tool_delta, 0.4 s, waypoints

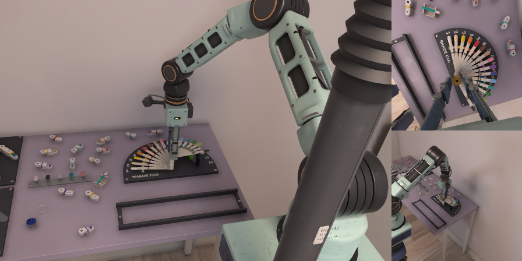R -7 749 935, 0 100 0, -17 0 98, 32. Base. Camera 1626, 5 58 81, 100 -9 0

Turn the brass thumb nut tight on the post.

R500500501500501391500
